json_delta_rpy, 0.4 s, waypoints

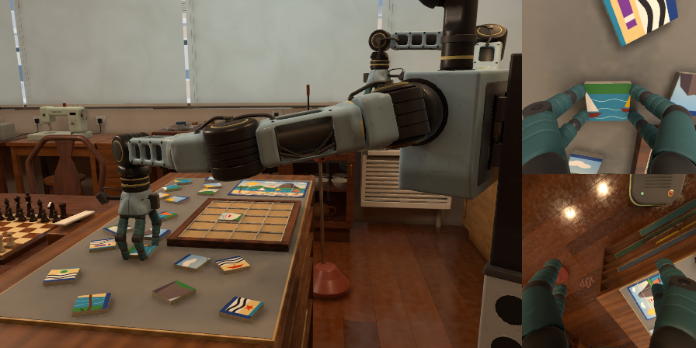R 412 -411 265, 0 0 -100, 0 100 0, 112, tips 19 -66 131, 19 66 131, -19 66 131, -19 -66 131. L 567 420 24, 0 0 -100, 51 -86 0, 50, tips 19 32 131, 19 -35 131, -19 -34 131, -19 33 131. Base. Camera -234 952 397, 63 -74 -22, -77 -64 -2

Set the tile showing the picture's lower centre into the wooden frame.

{"right": {"rotation": {"roll": 0.0, "pitch": -0.1, "yaw": 0.0}}, "left": {"position": {"x": -1.6, "y": -6.2, "z": 18.2}, "grip": 0.32, "thumb": {"thumb_x": 0.0, "thumb_y": -12.9, "thumb_z": -2.6}, "index": {"index_x": 0.0, "index_y": 20.8, "index_z": -4.0}, "middle": {"middle_x": 0.0, "middle_y": 21.2, "middle_z": -4.7}, "ring": {"ring_x": 0.0, "ring_y": -19.5, "ring_z": -3.9}}, "base": {"forward": 0.0, "left": -0.1, "turn_left": 0.0}}
